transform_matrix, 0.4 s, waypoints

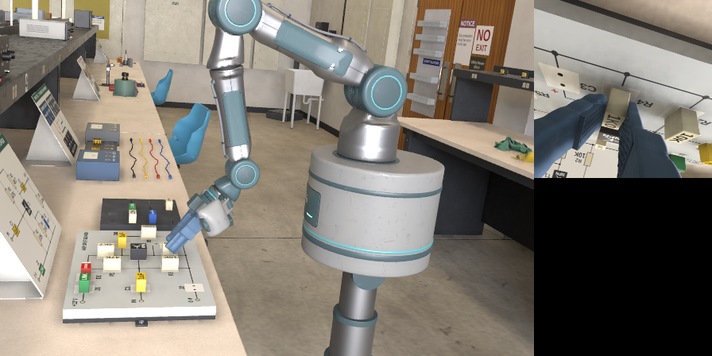R 509 81 59, 63 8 -78, -12 99 1, 19. Base. Camera 498 1468 597, -14 -96 -24, -99 12 9
matrix: -0.772 -0.115 0.625 0.509 -0.081 0.993 0.083 0.081 -0.631 0.014 -0.776 0.059; gripper: 0.019
base: 0.000 0.000 0.000

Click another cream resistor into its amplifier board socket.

matrix: -0.780 -0.112 0.616 0.509 -0.075 0.993 0.086 0.080 -0.621 0.021 -0.783 0.050; gripper: 0.000
